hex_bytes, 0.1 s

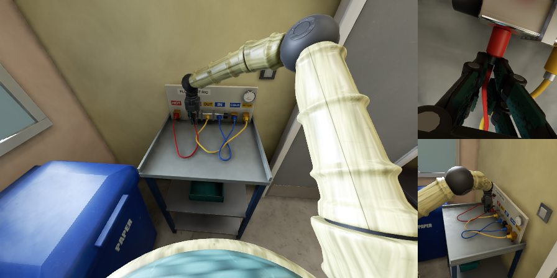R -88 464 725, 1 99 11, 100 0 -7, 11. Base. Head -4 40. Camera 532, 0 65 76, 100 0 0

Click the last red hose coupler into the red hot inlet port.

80080080080280B7FDA85800800800800800
